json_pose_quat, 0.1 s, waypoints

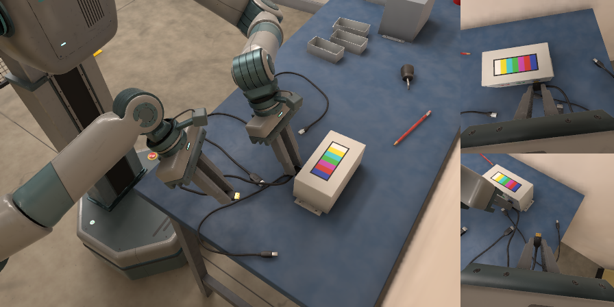R 611 -149 100, 47 17 -87, 33 -94 0, 19. L 693 18 53, 40 -3 -92, -9 -100 -1, 21. Camera 878 -472 730, -38 51 -77, 85 52 -8
{"right": {"position": [0.611, -0.149, 0.100], "rotation": [0.046, -0.952, -0.164, -0.256], "gripper": 0.019}, "left": {"position": [0.693, 0.018, 0.053], "rotation": [0.006, 0.978, -0.043, 0.206], "gripper": 0.021}}

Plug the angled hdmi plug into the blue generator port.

{"right": {"position": [0.612, -0.150, 0.099], "rotation": [0.046, -0.952, -0.163, -0.255], "gripper": 0.000}, "left": {"position": [0.703, 0.016, 0.053], "rotation": [0.008, 0.976, -0.043, 0.214], "gripper": 0.000}}
